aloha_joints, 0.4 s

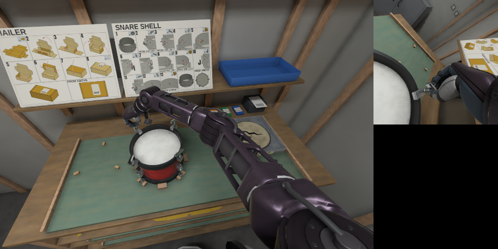R joints 68 15 -65 58 75 -53 -39, 647 7 223, 23 -3 -97, 38 92 6, 4, tips 12 30 104, 20 47 105, 5 47 105, -9 36 47, -18 35 43. Torso joints 835. Base. Head -22 46. Camera 126 -32 707, 64 -26 -72, -37 -93 0
[1.183, 0.264, -1.135, 1.006, 1.305, -0.928, -0.676, 0.05, 0.012, 0.030, 0.104, 0.020, 0.047, 0.105, 0.005, 0.047, 0.105, -0.009, 0.036, 0.047, -0.018, 0.035, 0.043, 0.835, 0.000, 0.000, 0.000, -0.384, 0.801]

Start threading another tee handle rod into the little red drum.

[1.174, 0.281, -1.127, 1.036, 1.304, -0.918, -0.669, 0.00, 0.014, 0.039, 0.101, 0.019, 0.042, 0.104, 0.005, 0.043, 0.103, -0.009, 0.036, 0.046, -0.018, 0.035, 0.043, 0.835, 0.000, 0.000, 0.000, -0.382, 0.800]
